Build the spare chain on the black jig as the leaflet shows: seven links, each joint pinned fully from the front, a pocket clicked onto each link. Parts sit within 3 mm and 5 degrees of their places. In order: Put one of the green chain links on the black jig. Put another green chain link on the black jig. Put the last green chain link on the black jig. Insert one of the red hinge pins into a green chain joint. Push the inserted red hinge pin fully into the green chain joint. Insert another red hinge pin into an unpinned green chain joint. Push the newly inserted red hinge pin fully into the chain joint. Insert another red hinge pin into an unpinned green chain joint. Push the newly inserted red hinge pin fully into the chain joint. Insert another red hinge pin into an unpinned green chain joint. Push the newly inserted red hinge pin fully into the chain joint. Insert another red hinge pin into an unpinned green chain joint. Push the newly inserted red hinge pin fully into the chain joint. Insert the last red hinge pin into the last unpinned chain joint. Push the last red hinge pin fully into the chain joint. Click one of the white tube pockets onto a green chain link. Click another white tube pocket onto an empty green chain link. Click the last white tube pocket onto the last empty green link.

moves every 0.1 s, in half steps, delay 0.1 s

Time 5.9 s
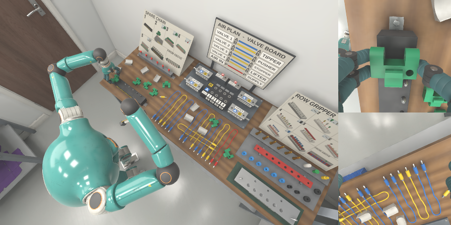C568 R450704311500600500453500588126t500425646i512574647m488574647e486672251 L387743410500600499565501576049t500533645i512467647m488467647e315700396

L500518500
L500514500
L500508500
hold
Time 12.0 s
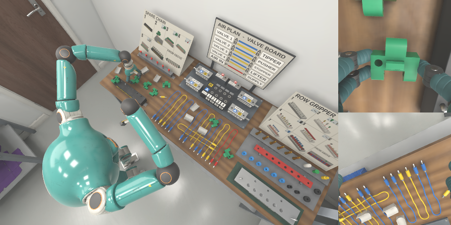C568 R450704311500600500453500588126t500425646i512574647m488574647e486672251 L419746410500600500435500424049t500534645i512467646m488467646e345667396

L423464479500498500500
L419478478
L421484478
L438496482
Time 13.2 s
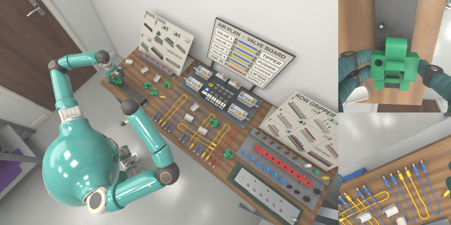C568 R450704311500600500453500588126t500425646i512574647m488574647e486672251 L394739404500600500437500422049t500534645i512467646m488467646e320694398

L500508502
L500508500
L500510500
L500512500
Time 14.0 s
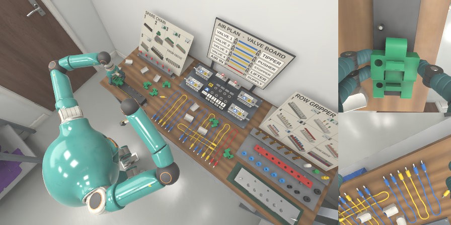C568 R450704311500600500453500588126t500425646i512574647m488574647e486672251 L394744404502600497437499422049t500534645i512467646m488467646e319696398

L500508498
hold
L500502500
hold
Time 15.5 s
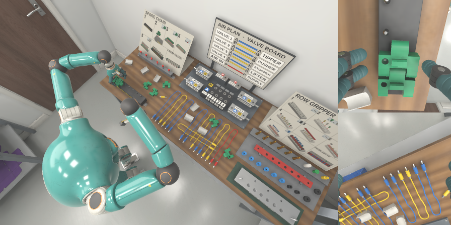C568 R450704311500600500453500588126t500425646i512574647m488574647e486672251 L400739404502600497437499422068t500543645i512458647m488458646e325688399

L599500498
L601508498e614386474
L598512500502500500500e619422471
L598516500e619452471
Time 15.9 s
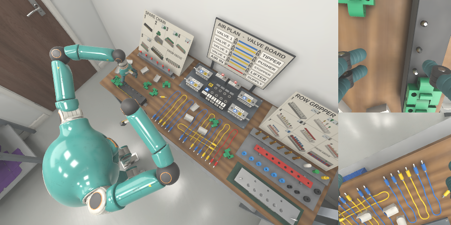C568 R450704311500600500453500588126t500425646i512574647m488574647e486672251 L422740403499600499438499422068t500543645i512458647m488458646e350663394

L599520498502500498500e612478474
L593526498e596506485
L566532498502500498500e564524498
L535534500e536526504
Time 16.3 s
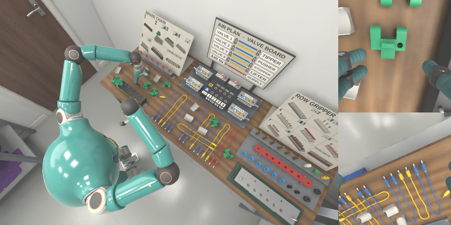C568 R450704311500600500453500588126t500425646i512574647m488574647e486672251 L441745403499600500437499422068t500543645i512458647m488458646e372662391

L514522501e513518505
hold
L500500500
hold
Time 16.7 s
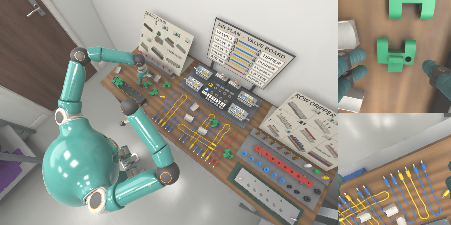C568 R450704311500600500453500588126t500425646i512574647m488574647e486672251 L443748403500600500437500422068t500543645i512458647m488458646e374665391

L500502500
L498516498
L497532495
L499538496
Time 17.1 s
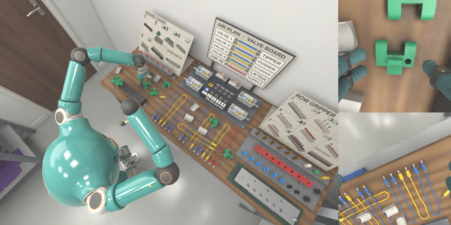C568 R450704311500600500453500588126t500425646i512574647m488574647e486672251 L443752402500600500437500422068t500543645i512458647m488458646e374665391

L500534500
L500518500
hold
L500500500
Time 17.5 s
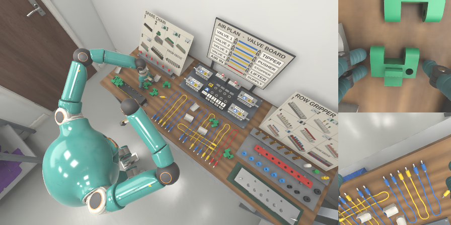C568 R450704311500600500453500588126t500425646i512574647m488574647e486672251 L443756402500600500437500422068t500543645i512458647m488458646e375667392

hold
Lt500496500i500504500m500504500
L500502500t500495500i500505500m500505500
Lt500495500i500505500m500505500
L500502500t500495500i500505500m500505500
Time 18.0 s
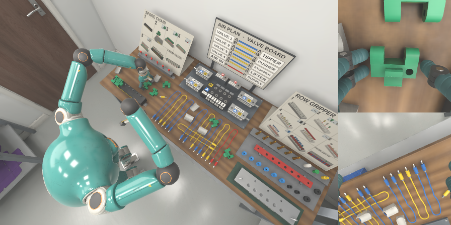C568 R450704311500600500453500588126t500425646i512574647m488574647e486672251 L443756402500600500437500422060t500539645i512462647m488462646e376667392

Lt500495500i500505500m500505500
Lt500495500i500505500m500505500
Lt500495500i500505500m500505500
Lm500504500
Lt500484497i500512498m500512498
L498496500500498500500t500473492i500520495m500520495
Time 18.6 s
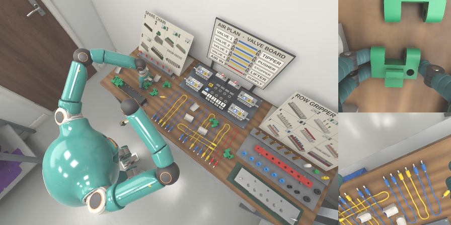C568 R450704311500600500453500588126t500425646i512574647m488574647e486672251 L443757402500600500437500422052t500535645i512466647m488466647e376667392

L494476501500488500500t500470490i500523494m500522494e478500507
L488454499500474500500t500470490i500524494m500524494e467496509
L478452499500452500500t500470490
L470460495500434500500
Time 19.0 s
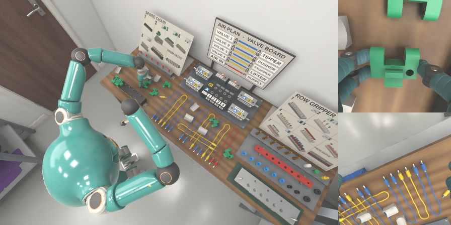C568 R450704311500600500453500588126t500425646i512574647m488574647e486672251 L441750402500600500450500414049t500533645i512467647m488466646e370665393

L466470496500426500500
L466480496498424502500
L466484496498424502500
L466486496500424502500
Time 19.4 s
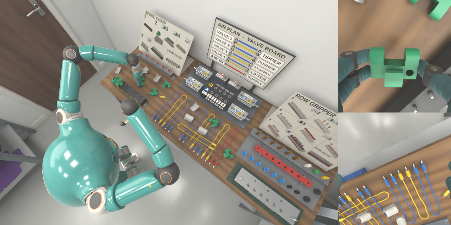C568 R450704311500600500453500588126t500425646i512574647m488574647e486672251 L434744401501600499504499400049t500533645i512467647m488466646e361663393

L466488496500424502500
L466488496500424502500
L466490496500426502500
L466492496500426502500
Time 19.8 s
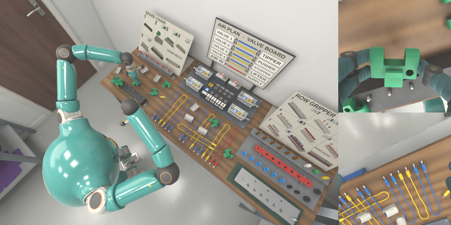C568 R450704311500600500453500588126t500425646i512574647m488574647e486672251 L426741401501600500558499419049t500533645i512467647m488467646e353662394

L466492496500424502500
L466492494500424502500
L466492496500424502500
L466492496500424502500
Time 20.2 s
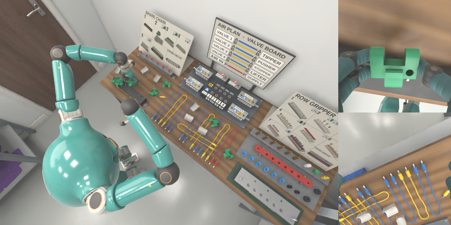C568 R450704311500600500453500588126t500425646i512574647m488574647e486672251 L418739400501600500593499464049t500533645i512467647m488467646e344665395

L466494496500426502500
L468494497500426502500
L468492497500424502500
L466492496500424502500
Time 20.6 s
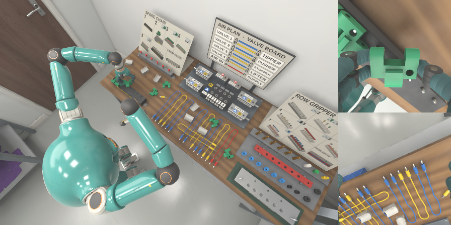C568 R450704311500600500453500588126t500425646i512574647m488574647e486672251 L411738399501600499598499521049t500533645i512467647m488467646e334674398

L466496496500426502500
L468500497500430502500e474544504
L476506497500442502500e479530501
L482512498500460502500e485524501
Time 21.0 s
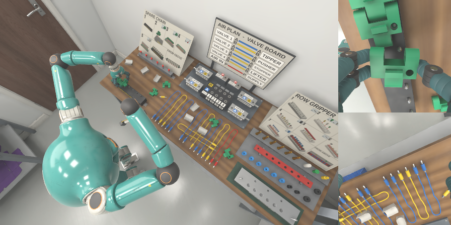C568 R450704311500600500453500588126t500425646i512574647m488574647e486672251 L403737399501600499573500568049t500533645i512467647m488467646e328686399

L492508498500480502500
hold
L500500500
hold
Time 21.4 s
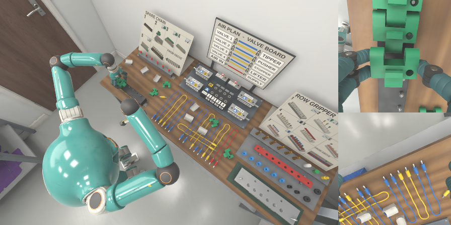C568 R450704311500600500453500588126t500425646i512574647m488574647e486672251 L402739398500600499563500578049t500533645i512467647m488467646e327687400

hold
L498504500502502500500
L496508499504504499500
L498508498
L500508500
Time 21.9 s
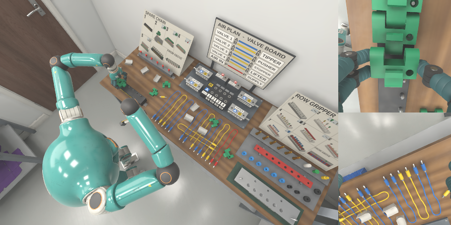C568 R450704311500600500453500588126t500425646i512574647m488574647e486672251 L401740398501600501564499577049t500533645i512467647m488467646e326688400

L500510500
L500512500
L500514500
L500516500
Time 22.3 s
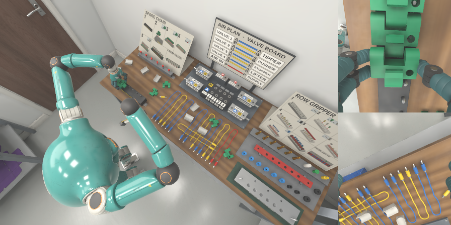C568 R450704311500600500453500588126t500425646i512574647m488574647e486672251 L401742398501600501564499576049t500533645i512467647m488467646e326688400

L500516500
L500514500
hold
hold
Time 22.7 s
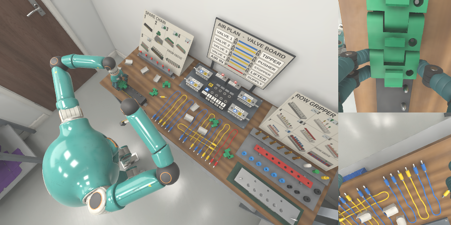C568 R450704311500600500453500588126t500425646i512574647m488574647e486672251 L401745398501600501564499576049t500533645i512467647m488466646e326689400

Lt500477494i500519496m500519496
L500500500t500492498i500506499m500506499
Lt500501500i500499500m500499500
Lt500502500i500498500m500498500
Lt500503500i500497500m500497500
L500496498500498500500t500503500i500496500m500496500
L504476493500490500500t500508500i500493500m500493500
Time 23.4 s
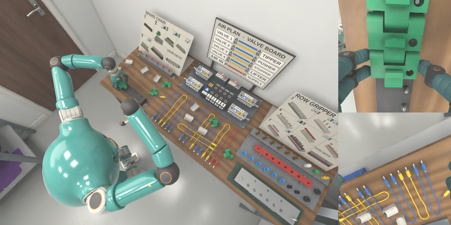C568 R450704311500600500453500588126t500425646i512574647m488574647e486672251 L401745398501600501564499577057t500537645i512463647m488463646e326689400

L511454486500478500500t500506500m500495500
L523454470500456502500
L533464454500436502500i500499500
L538474449500426500500
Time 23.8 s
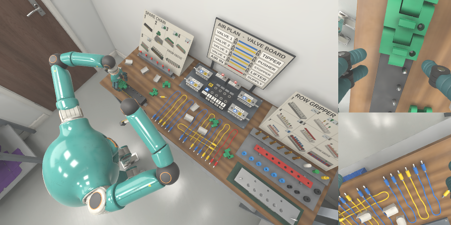C568 R450704311500600500453500588126t500425646i512574647m488574647e486672251 L406736392500600501537499593067t500543645i512458647m488458646e331679399

L538478449498424500500
L536480449498424500500
L536480449500424500500
L538480449500424500500e547444474
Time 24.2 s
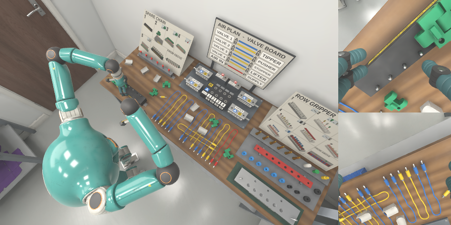C568 R450704311500600500453500588126t500425646i512574647m488574647e486672251 L414731380500600501480499598068t500543645i512458647m488458646e342663394

L537484453498428500500
L529496463498444500500
L518504473498462500500
L507506487498480500500
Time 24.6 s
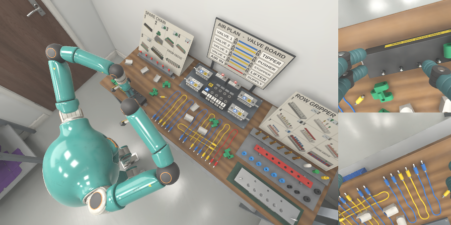C568 R450704311500600500453500588126t500425646i512574647m488574647e486672251 L421730371500600500440500580068t500543645i512458647m488458646e350654388

L503502497
hold
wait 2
B501498499
B504496498
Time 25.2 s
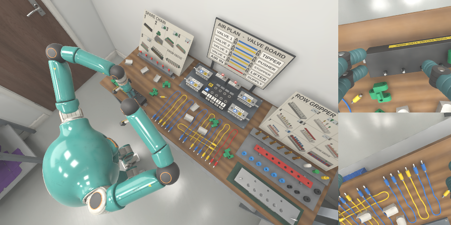C568 R450704311500600500453500588126t500425646i512574647m488574647e486672251 L422730371500600500438500579068t500543645i512458647m488458646e351654388

B506493497
B509489496
B511486495
B514484493
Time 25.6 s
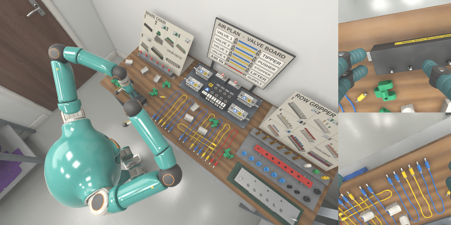C568 R455704308500600500454500589126t500425646i512574647m488574647e491672247 L427730369500600500439500579068t500543645i512458647m488458646e358654386

B516481492
B518478491
B520476490
B522474489
